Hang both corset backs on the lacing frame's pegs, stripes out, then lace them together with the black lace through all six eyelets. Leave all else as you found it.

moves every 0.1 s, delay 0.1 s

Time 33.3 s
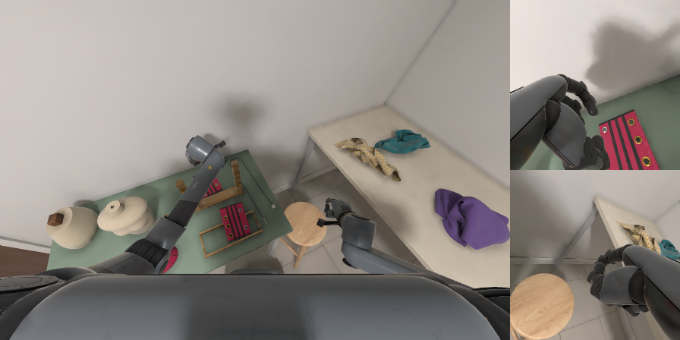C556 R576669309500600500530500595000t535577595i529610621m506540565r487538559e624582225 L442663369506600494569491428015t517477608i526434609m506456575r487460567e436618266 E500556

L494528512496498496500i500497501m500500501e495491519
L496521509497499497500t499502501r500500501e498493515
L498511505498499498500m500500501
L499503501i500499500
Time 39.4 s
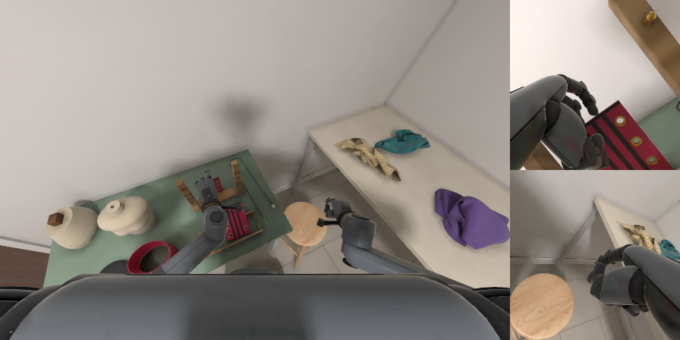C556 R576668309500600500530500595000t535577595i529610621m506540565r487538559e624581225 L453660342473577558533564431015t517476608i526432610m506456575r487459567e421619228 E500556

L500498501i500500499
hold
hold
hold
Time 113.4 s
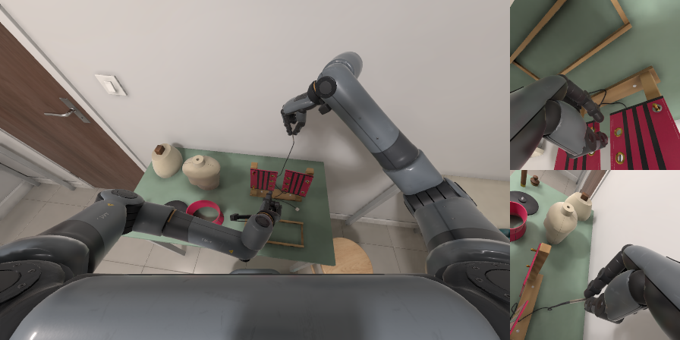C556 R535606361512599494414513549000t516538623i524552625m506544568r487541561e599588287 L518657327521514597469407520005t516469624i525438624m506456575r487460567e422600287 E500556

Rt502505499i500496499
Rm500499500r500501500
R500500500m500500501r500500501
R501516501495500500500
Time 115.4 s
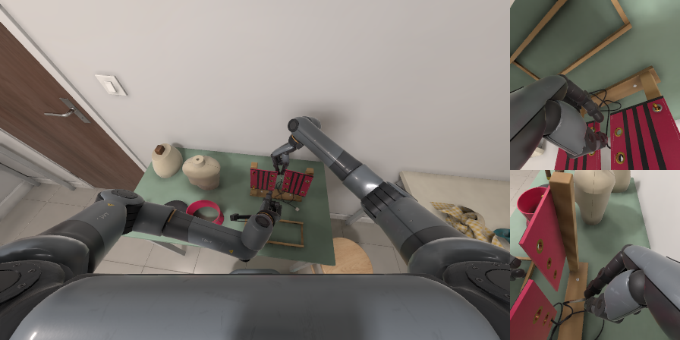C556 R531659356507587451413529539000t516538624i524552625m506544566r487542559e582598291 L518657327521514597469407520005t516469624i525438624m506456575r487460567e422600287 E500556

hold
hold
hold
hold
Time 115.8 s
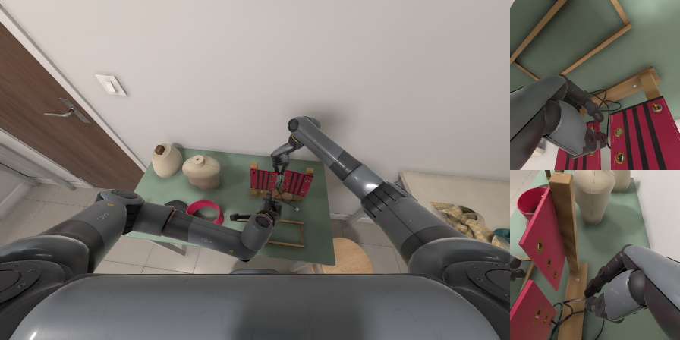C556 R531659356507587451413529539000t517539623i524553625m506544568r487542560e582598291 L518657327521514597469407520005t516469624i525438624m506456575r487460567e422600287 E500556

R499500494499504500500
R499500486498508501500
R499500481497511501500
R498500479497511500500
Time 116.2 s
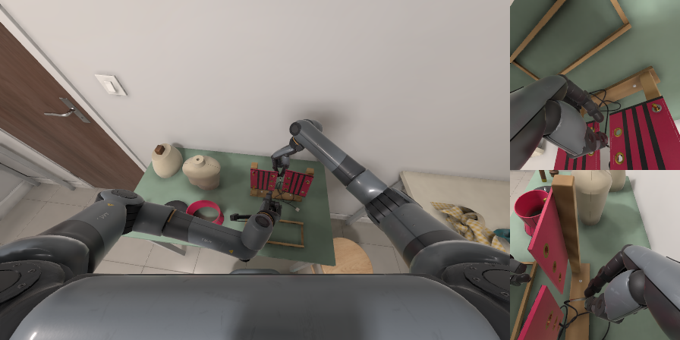C556 R530659351501586448417529547000t517539623i524553625m506544568r487542560e586601285 L518657327521514597469407520005t516469624i525438624m506456575r487460567e422600287 E500556

R498500482497507500500i499493498
R498500487498503501500 L501500501
R499500493m500500499 L504502507
Rt501504499i499495498 L508504513
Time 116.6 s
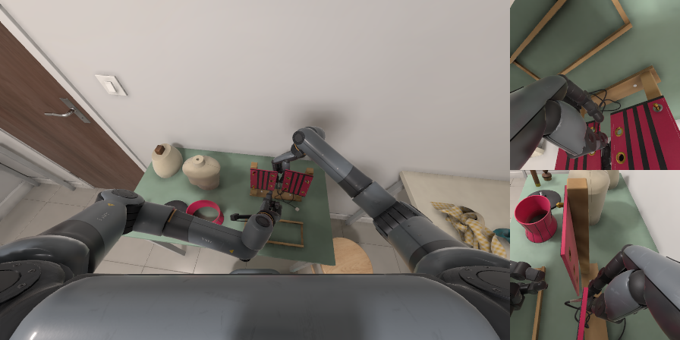C556 R529658345497584446420530552000t516539623i524552626m506544568r487542560e589603280 L519657328521514597469407520005t516469624i525438624m506456575r487460567e423600288 E500556

Rm500500501 L510504515
Rm500500501 L511502513
Rt502505499r500500501 L511501510
L510500509
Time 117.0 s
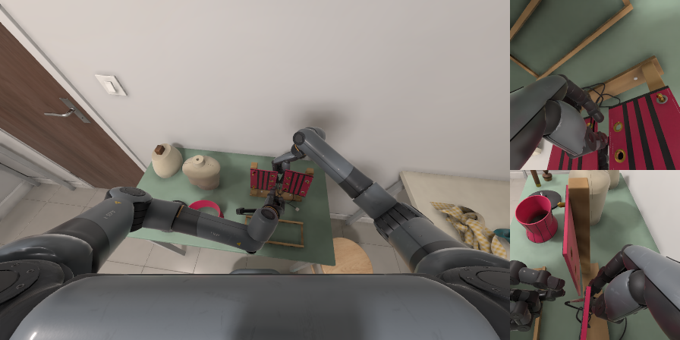C556 R529659345497584446420530552000t516539623i524553625m506544568r487542560e589603280 L524658334520514597469407520005t516469624i525438624m506456575r487460567e427600289 E500556

L508500507
L507500505
L506500504
L505500504
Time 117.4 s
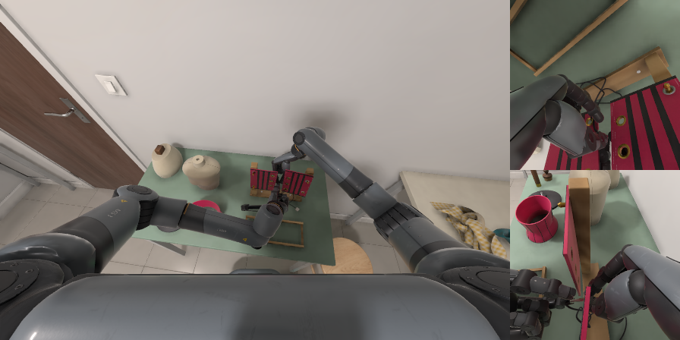C556 R529659345497584446420530552000t516539623i524553625m506544568r487542561e589603280 L527658337520514597469407520005t516469624i525438624m506456575r487460567e431600291 E500556

L503500503
hold
hold
hold
L501498500
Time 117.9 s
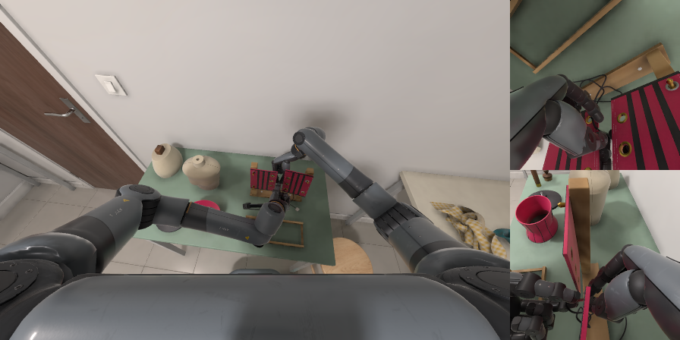C556 R529658345497584446420530552000t516539623i524553625m506544568r487542561e589603280 L528658337520514597469407520005t516469624i525438624m506456575r487460567e431600291 E500556

L502498500
L502498500
hold
hold
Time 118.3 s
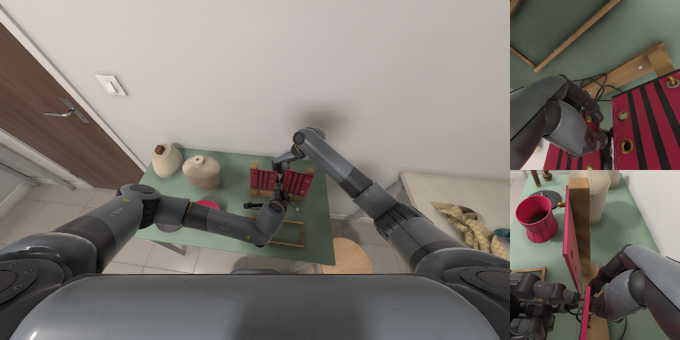C556 R529658345497584446420530552000t516539623i524553625m506544568r487542561e589603280 L528657338520514597469407520005t516469624i525438624m506456575r487460567e432600291 E500556

hold
Lt500498500
Lt500494500i499503501
hold
Lt500494500i499505500
Lt500494500i499507500
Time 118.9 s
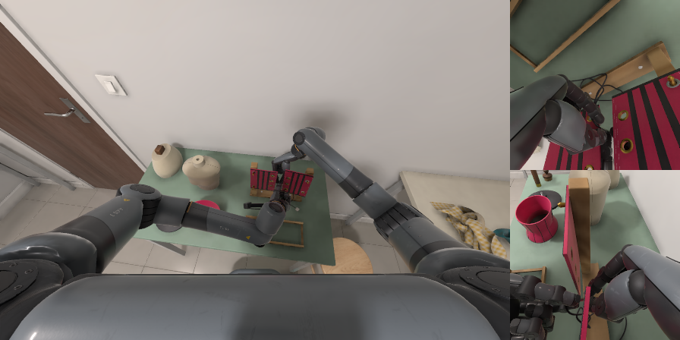C556 R529658345497584446420530552000t516539623i524553625m506544568r487542561e589603280 L528657338520514597469407520000t517463624i525441625m506456575r487460567e432600291 E500556

Lt500495500i499507500
Lt500494499i499507499
Li500507498
Lt501494499m500500498r500500498
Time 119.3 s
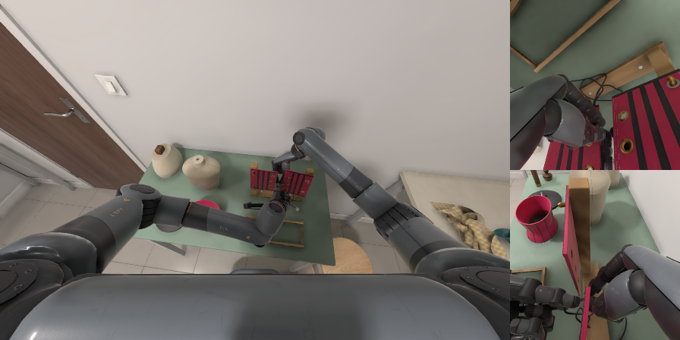C556 R529658345497584446420530552000t516539623i524553625m506544568r487542561e589603280 L528658337520514597469407520000t516460624i524446626m506456575r487460567e432600291 E500556

Lm500500497r500500497
Lt502494498
Rt502504499
Rt501502499i500498499
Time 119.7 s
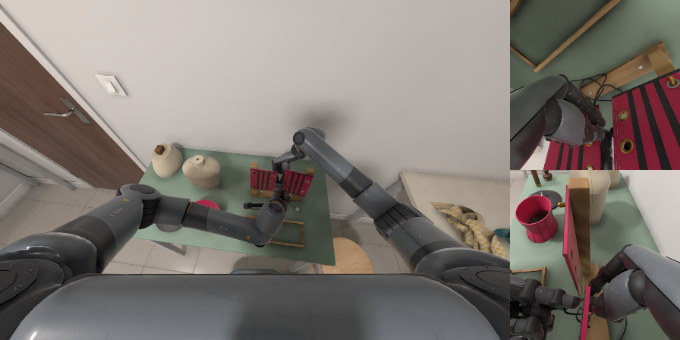C556 R529658345497584446420530552000t516539623i524553625m506544568r487542561e589603280 L528658337520514597469407520000t516460624i524446626m506456572r487460564e432600291 E500556

Rt500499500i500501500
Rt500499500i500501500
Rt500498500i500502500
Rt500497500i500502500
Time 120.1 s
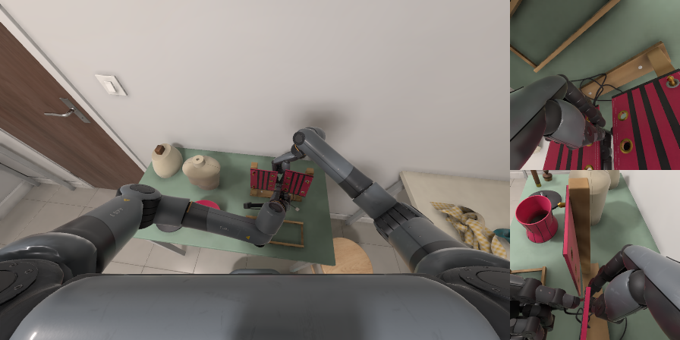C556 R529658345497584446420530552000t516538623i524555626m506544568r487542561e589603280 L528658338520514597469407520000t516460624i524446626m506456572r487460564e432600291 E500556

Rt500495500i500504500
Rt500491500i500507499m500500503r500499502
Rt500490501m500500505r500499504
Rt500489501i501503500m500500505r500499504
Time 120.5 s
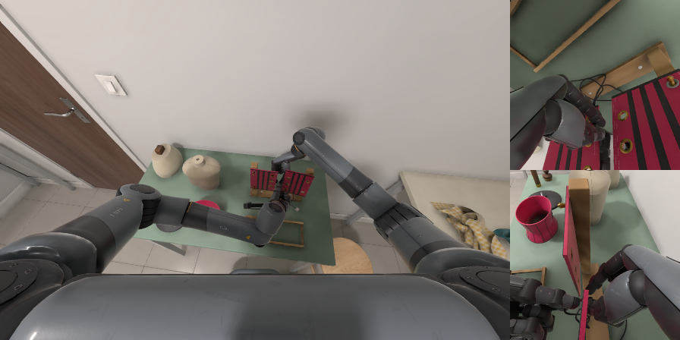C556 R529658345497584446420530552001t518535622i525561625m506544571r487541563e589603280 L528657338520514597469407520000t516460624i524446626m506456572r487460564e432600291 E500556

Rt499489501r500500503
Rm500500502r500500502
Rt499501501
R499501504t500506501 L499500494
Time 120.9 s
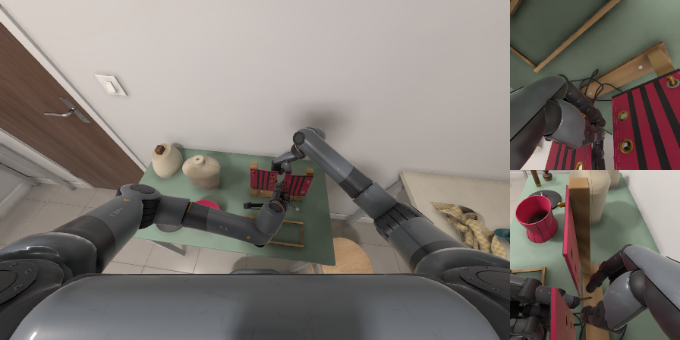C556 R529659345497584446420530552011t517525624i525561625m506544574r487540566e589603280 L528658338520514597469407520000t516460624i524446626m506456572r487460564e432600291 E500556

R497501511501499499500t500506500 L498500486
R490503510502495499500 L493501481
R481505504503491499500 L487502481501501500500
R479505500504491499500 L481504485501505500500
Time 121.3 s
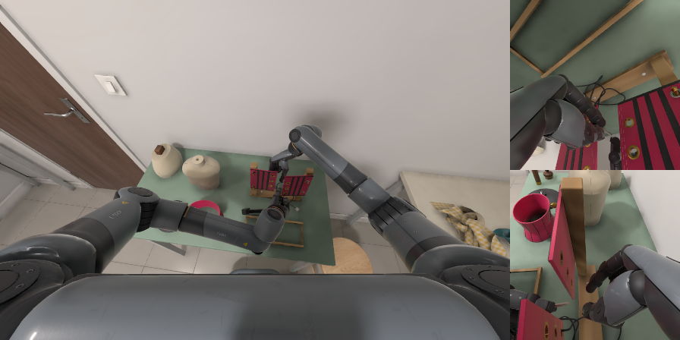C556 R525660348502585448417530547005t517531624i525561625m506544575r487540566e584602284 L525658330521514597470407520000t516460624i524446626m506456572r487460564e428601289 E500556

R483504499503493499500 L478505490500509500500
R490503499502495500500 L481504495500509500500
R496501500 L487503498500507500500
L493502500500504500500
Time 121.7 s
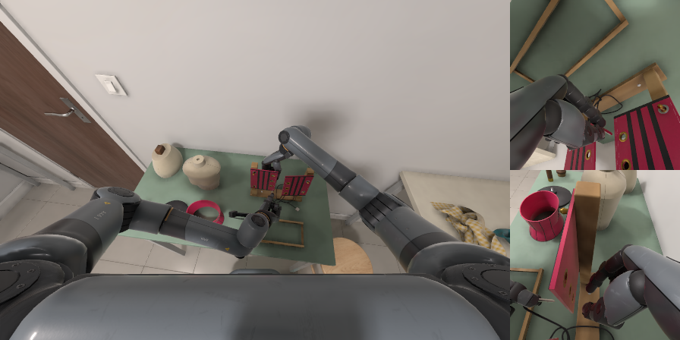C556 R521661348506587451414529541005t517531624i525561625m506544575r487540566e582602286 L519660328532513594472407523000t516460624i524446626m506456572r487460564e419597288 E500556

hold
hold
hold
R499499496 L501500506501499500500
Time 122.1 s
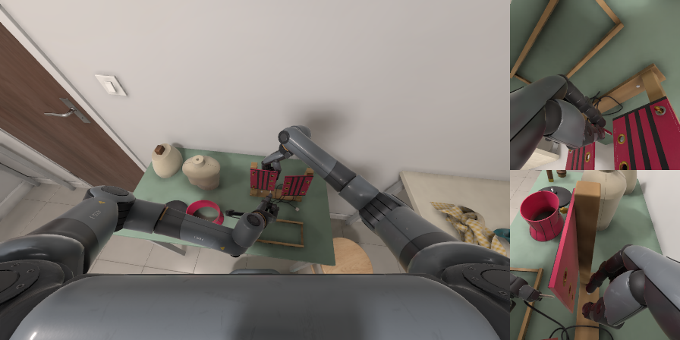C556 R521661348506587451414529541005t517531624i525561625m506544575r487540566e581602286 L518660328534513593473407523000t516460624i524446626m506456572r487460564e418597288 E500556

R499499493 L502500513501498500500
R500499494 L502500513501498500500
R500499496 L502500511
R499500496 L501500509
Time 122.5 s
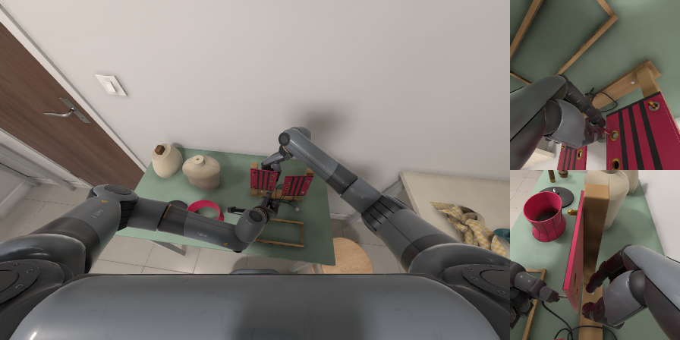C556 R520661346506587451414529541005t517531624i525561625m506544575r487540566e583603284 L518660333531512594472406521000t516460624i524446626m506456572r487460564e419597289 E500556

R499500496 L500500509
R499500497 L500500509
L501500509
hold
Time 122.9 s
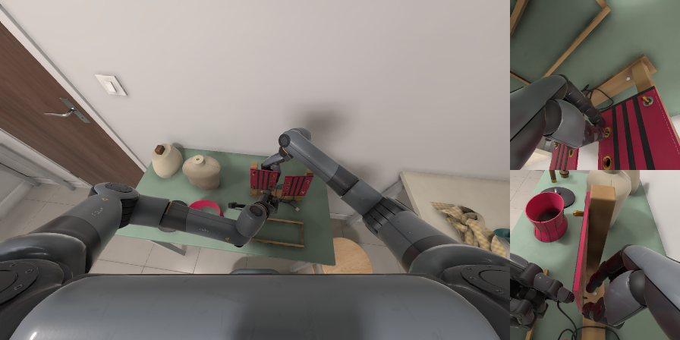C556 R520661345506587451414529541005t517531624i525561625m506544575r487540566e583604284 L519660337531512594472406521000t516460624i524446626m506456572r487460564e420596290 E500556

L501500502
hold
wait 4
Rt500504500i499495500
Ri499494500
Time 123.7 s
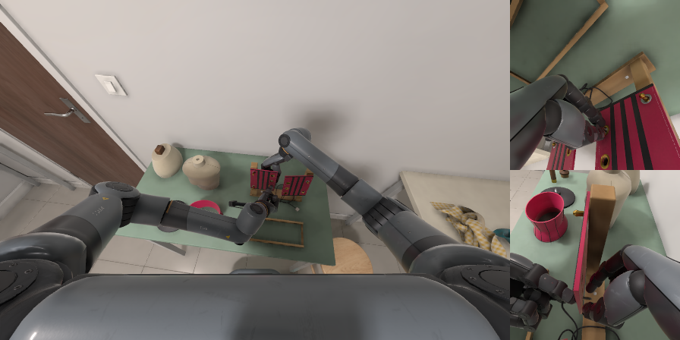C556 R520661345506587451414529541005t517531624i525561625m506544575r487540566e583604284 L519660337532512594472406521000t516460624i524446626m506456572r487460564e420596290 E500556

R500500499t500504500i499494500
Rt500505500i499493499
hold
Rt500505500
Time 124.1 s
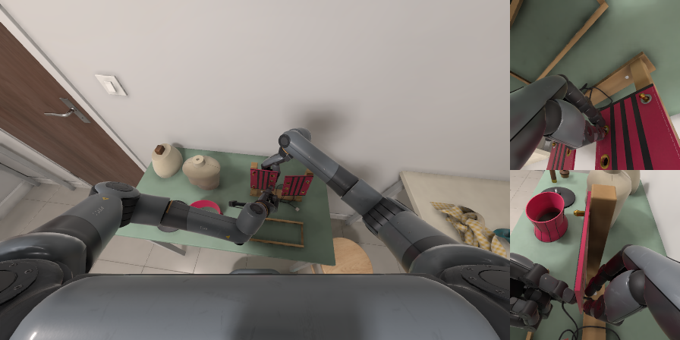C556 R520661344506587451414529541000t517536624i524553625m506544575r487540566e583604283 L519660337532512594472406521000t516460624i524446626m506456572r487460564e420596290 E500556

Rt501502499i500497499
Rm500500498r500500498
R500499499
Rt500502499m500500497r500500497
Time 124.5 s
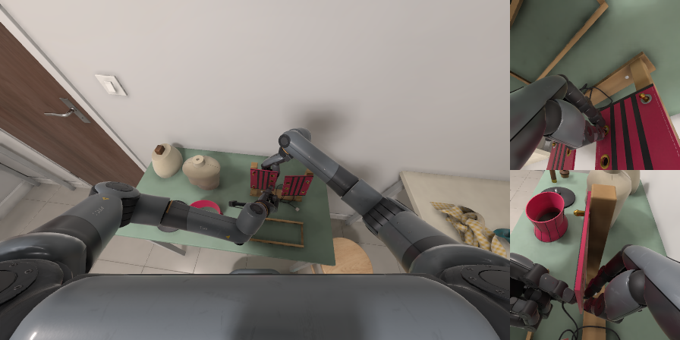C556 R520661344506587451414529541000t517537624i524553625m506544574r487541566e583604283 L519660337532512594472406521000t516460624i524446626m506456572r487460564e420596290 E500556

hold
hold
hold
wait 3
Rt501504499i500496498m500500499
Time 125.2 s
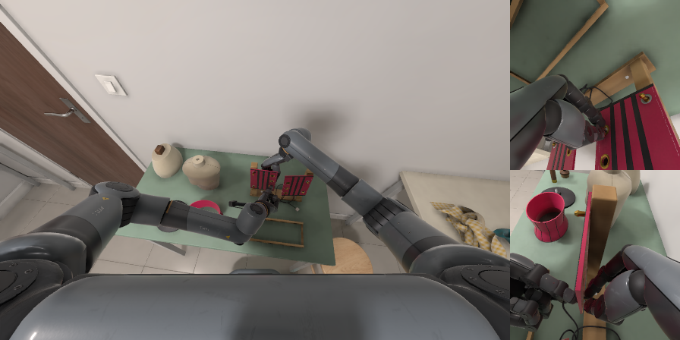C556 R520661344506587451414529541000t516537623i524553625m506544571r487540563e584604283 L519660337532512594472406521000t516460624i524446626m506456572r487460564e420596290 E500556

Rt501507498i499493497m500500497r500501498
Rr500500497
Rm500500497r500500497
Rm500500497r500500497
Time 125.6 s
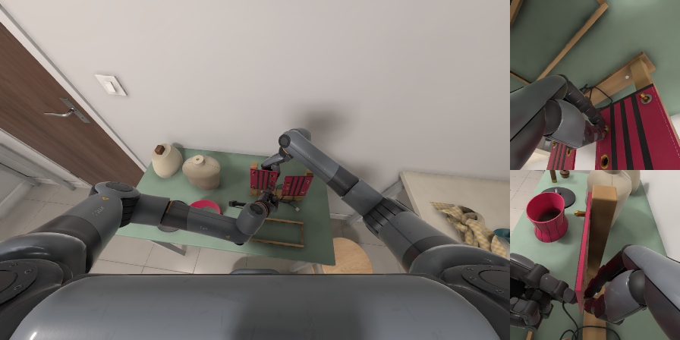C556 R520661344506587451414529541000t516538623i524552625m506544569r487541561e584604283 L519660337532512594472406521000t516460624i524446626m506456572r487460564e420596290 E500556

Rm500500497
Rm500500497r500501498 Li499506498m500500499r500499499
Lt502498499i500503499m500501500r500499500
Lt501504500i500497500m500500502r500500502
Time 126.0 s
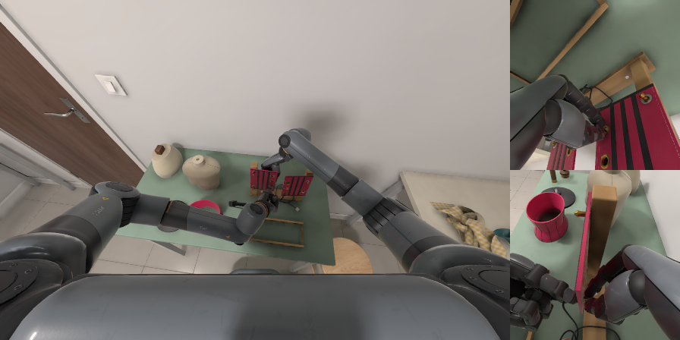C556 R520661344506587451414529541000t516538623i524552625m506544565r487542558e584604283 L519660337532512594472406521000t516460624i524446626m506456571r487459563e420596290 E500556

Lt501508500i500493499m500500503r500501503
Lt501508500i501493499r500501503
Lt501507499m500500502
Lt500505500m500500501
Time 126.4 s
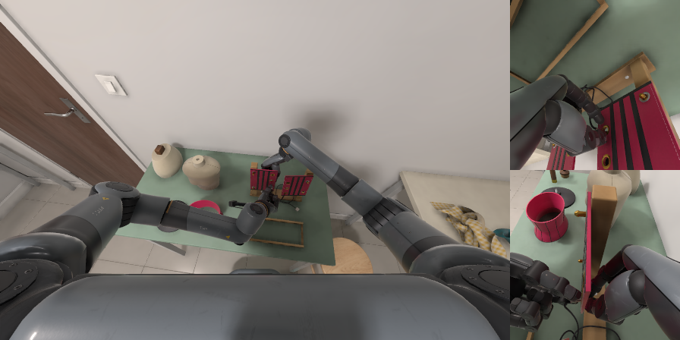C556 R520661344506587451414529541000t516538623i524552624m506544565r487542558e584604283 L519660337532512594472406521003t517468624i525439625m506456574r487460567e420596290 E500556

Lt500503500
Lt500501500
Lt500499500
L499500498
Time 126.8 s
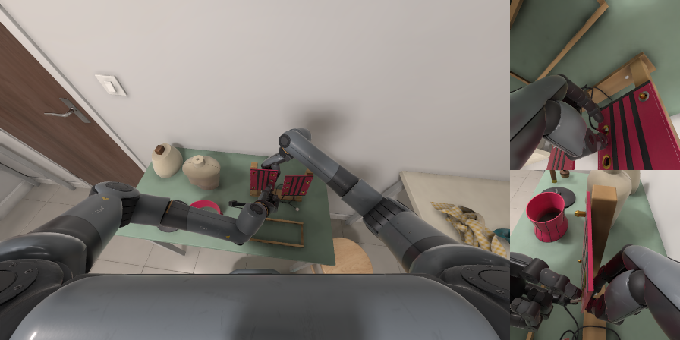C556 R520661344506587451414529541000t516538623i524552624m506544565r487542558e584604283 L519660337532512594472406521006t517470623i525438625m506456575r487460567e420596290 E500556

L498500491e498499499
R501500501 L496499484
R501500508 L494493480500497500500
R502499515 L495487479499494500500
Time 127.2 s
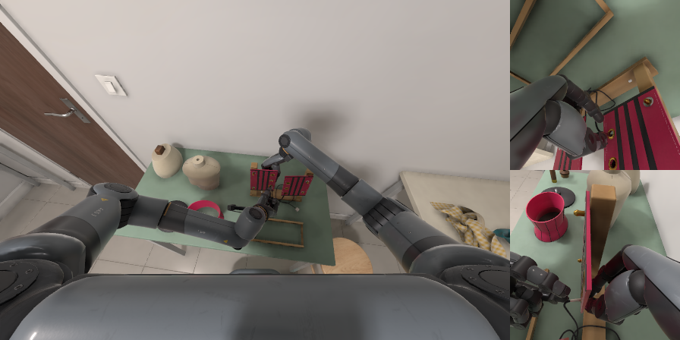C556 R520661346506587451414529541000t516538623i524552624m506544565r487542558e583603284 L517659331530512595472406521005t517469623i525438625m506456575r487460567e419596289 E500556

R502496521502499500500 L501484486499493500500
R503491525506498500500 L506485493499493500500
R504481526509498499500t503506499m500501500r500501499 L506490498500495500500
R504471524511499498500 L503496499500498500500
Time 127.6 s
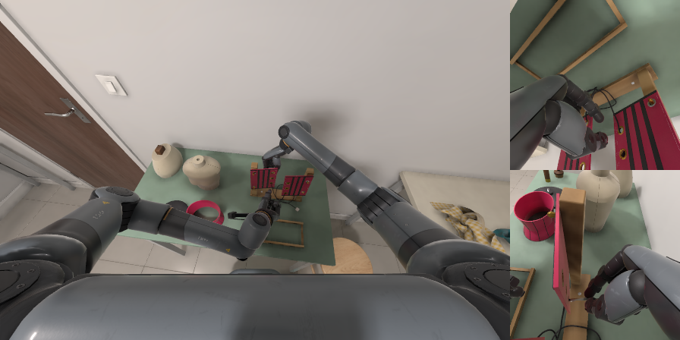C556 R522657356507590457413527541000t516538623i524552624m506544564r487542558e580599289 L518654327522514597470407520005t517469623i525438625m506456575r487460567e421598288 E500556

R503459520513500498500
R501450514513500499500
R502446510512500499500
R502447508511500498500
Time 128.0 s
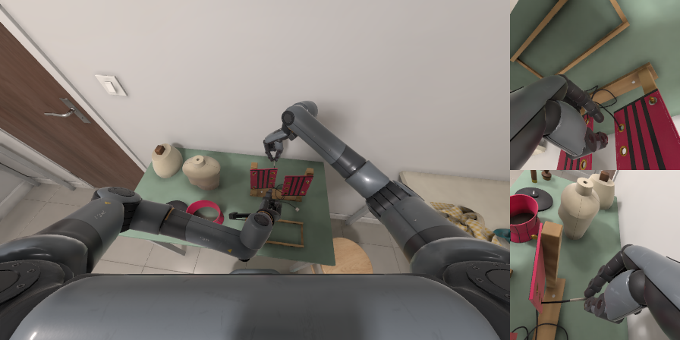C556 R523637364509596475413520546000t517538623i524552624m506545564r486543557e586595291 L518653327521514597470407520005t517469623i525438625m506456575r487460567e421598288 E500556

R502447503509500498500
R502446498507500499500
R502445495506500499500 L500500500
R502445494507499499500
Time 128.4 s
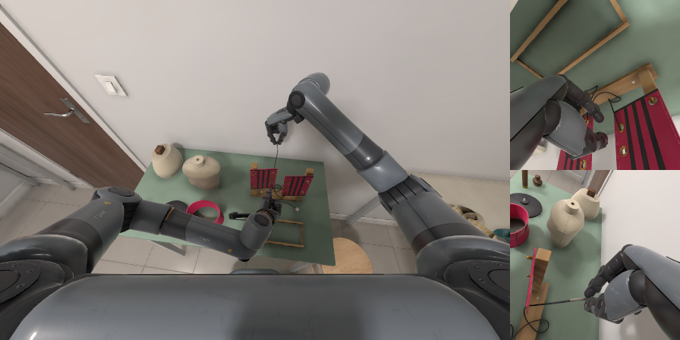C556 R524614364511599487414516548000t517538623i524552624m506545564r486543557e590590292 L518654327521514597470407520005t517469623i525438625m506456575r487460567e421598288 E500556

R502445493509499499500
R501446492511500499500
R501446491514500498500
R501446491516500498500
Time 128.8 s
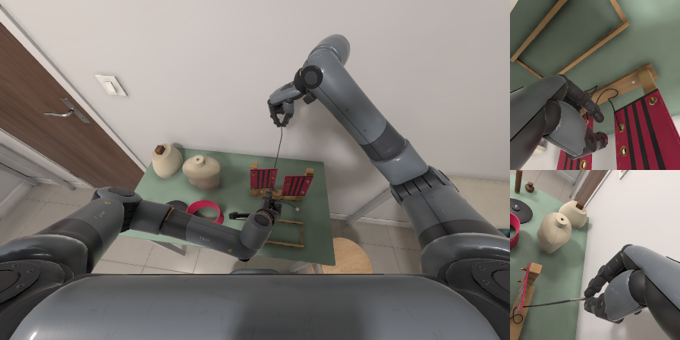C556 R524590361513599505414509550000t517538623i524552624m506545564r486543557e594584294 L518654327521514597470407520005t517469623i525438625m506456575r487460567e421598288 E500556

R501447491516500498500
R501447492516500498500
R501447492516500498500
R501446493516500498500
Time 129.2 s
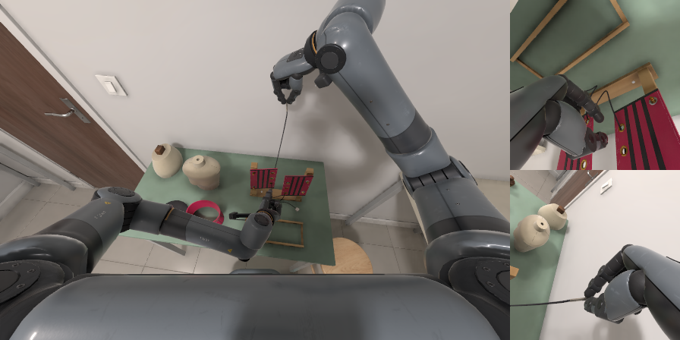C556 R525567358516594529414499551000t517538623i524552624m506545564r486543557e597577297 L518653327521514597470407520005t517469623i525438625m506456575r487460567e421598288 E500556

R501447494517500498500
R501447494517500498500
R500447494517500498500
R499448494517500498500
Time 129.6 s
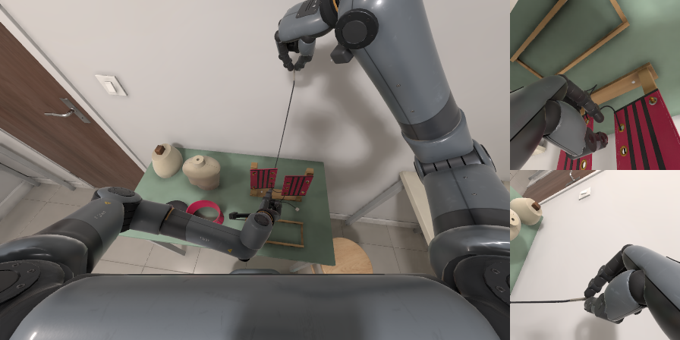C556 R525543357518583552414488549000t517538623i524552624m506545564r486543557e597567300 L518653327521514597470407520005t517469623i525438625m506456575r487460567e421598288 E500556

R499454494515500498500
R500460495513500498500
R500467496511500498500
R500473497509500499500
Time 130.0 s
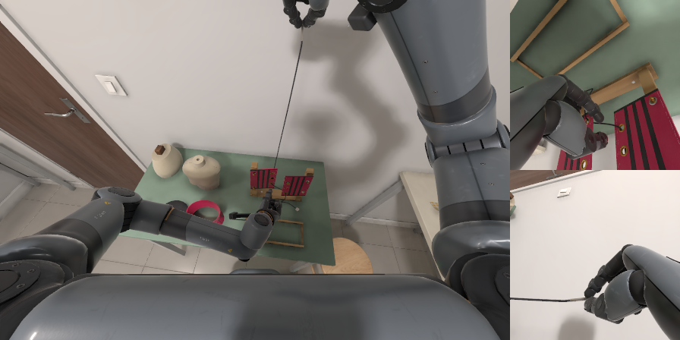C556 R525525355521571567413481546000t517538623i524552624m506545564r486543557e597559303 L518653327521514597470407520005t517469623i525438625m506456575r487460567e421598288 E500556

R499478498508500499500
R500484499506500500500
R500501501500500500500
R500520504493500501500
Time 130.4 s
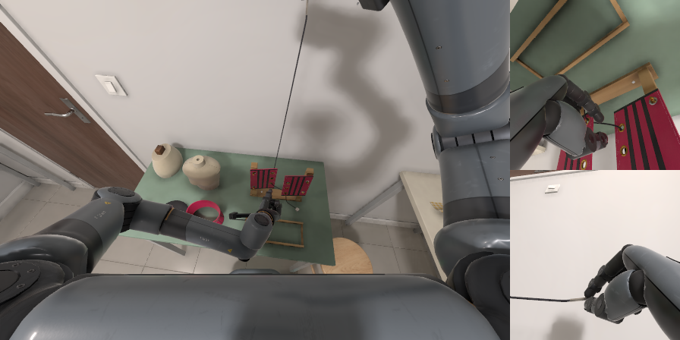C556 R525519355521566572413479545000t517538623i524552624m506545564r486543557e597556303 L518653327521514597470407520005t517469623i525438625m506456575r487460567e421598288 E500556

R501538508487500502500
R502547511485500502500
R501551511483500502500
R501551510483500502500
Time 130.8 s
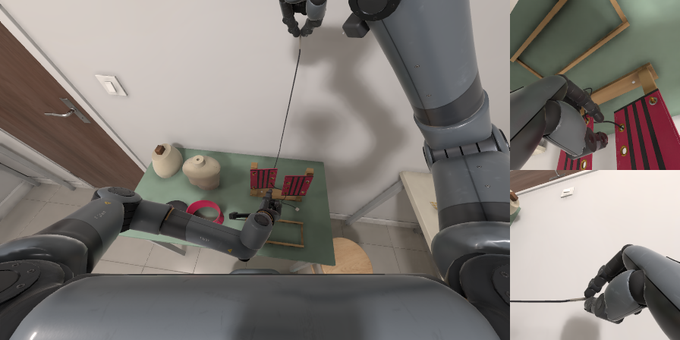C556 R525538358519580556414486549000t517538623i524552624m506545564r486543557e597565301 L518653327521514597470407520005t517469623i525438625m506456575r487460567e421598288 E500556

R500552508483500502500
R499552506483500502500
R499552506483500502500
R499553506483500502500
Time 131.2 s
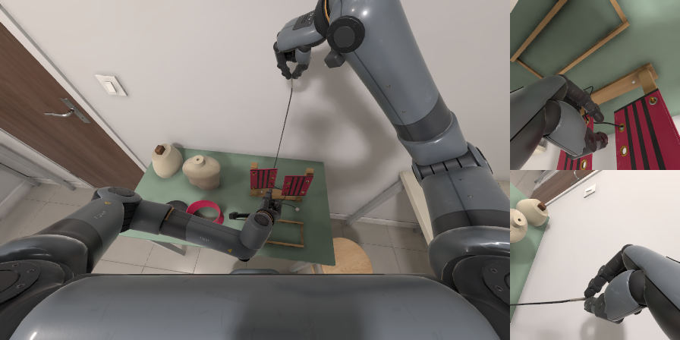C556 R525561361517593534414497551000t517538623i524552624m506545564r486543557e597574298 L518653327521514597470407520005t517469623i525438625m506456575r487460567e421598288 E500556

R499552506484500502500
R499552505484500502500
R498552505484500502500
R498554505483500502500
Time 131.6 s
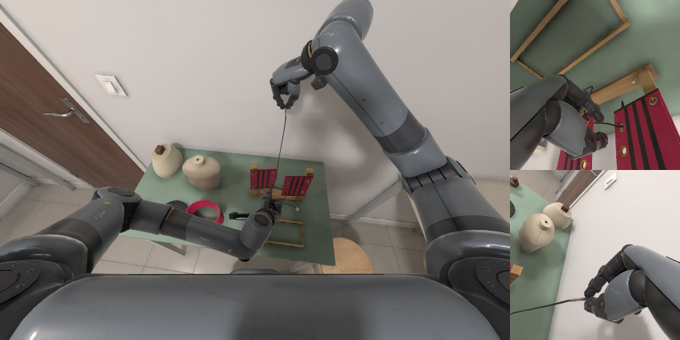C556 R525585362514599510414507551000t517538623i524552624m506545564r486543557e596581295 L518653327521514597470407520005t517469623i525438625m506456575r487460567e421598288 E500556

R499553504484500502500
R500554503485500502500
R502553500486500502500
R505553497487500502500
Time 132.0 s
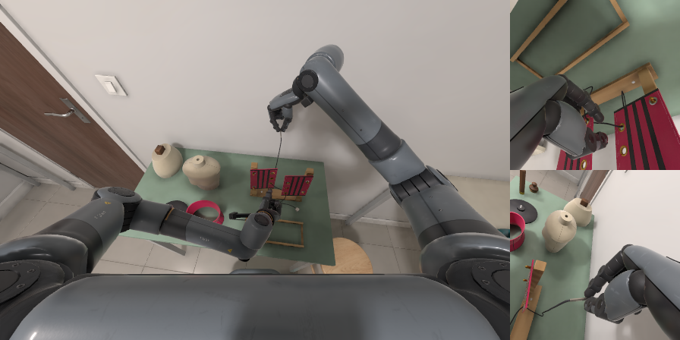C556 R525608362511598486414516548000t517538623i524552624m506545564r486543557e593587293 L518654327521514597470407520005t517469623i525438625m506456575r487460567e421598288 E500556

R506552495488500502500
R506553494487500501500
R506553494488500501500
R505549494489500502500
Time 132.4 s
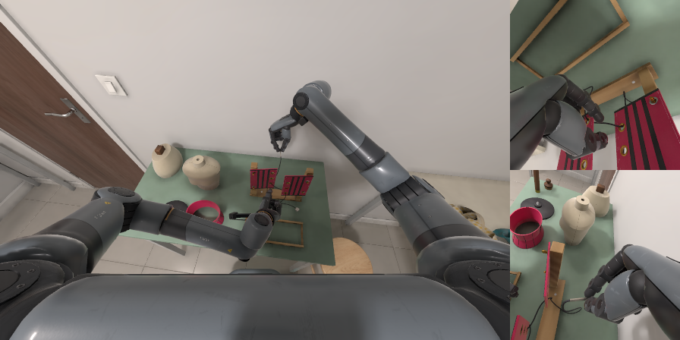C556 R527631360509594468413523544000t517538623i524552624m506545564r486543557e590593291 L518653327521514597470407520005t517469623i525438625m506456575r487460567e421598288 E500556

R504530497493500501500
R502510498
hold
R500499499
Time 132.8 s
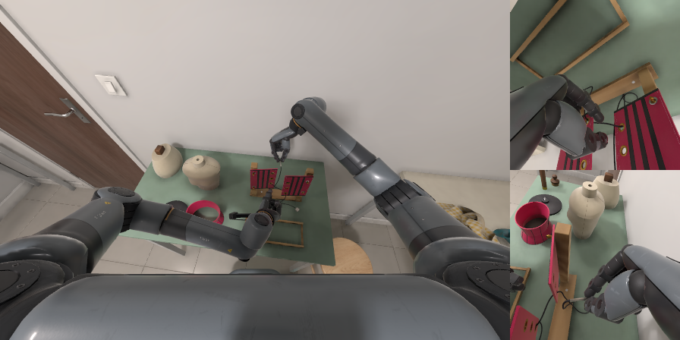C556 R528639358508592462413525542000t517538623i524552624m506545564r486543557e588594290 L518654327521514597470407520005t517469623i525438625m506456575r487460567e421598288 E500556

hold
R500500501
R500501501
R502516499497500501500
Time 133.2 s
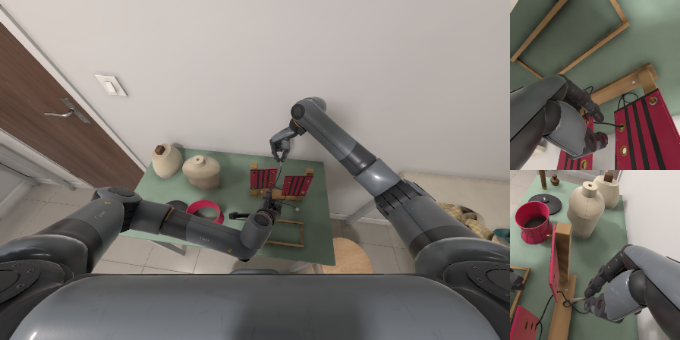C556 R528639359508592462413525542000t517538623i524552624m506545564r486543557e588594290 L518654327521514597470407520005t517469623i525438625m506456575r487460567e421598288 E500556

R504536496492500501500
R505541495490500501500
R504532497492500501500
R502519498
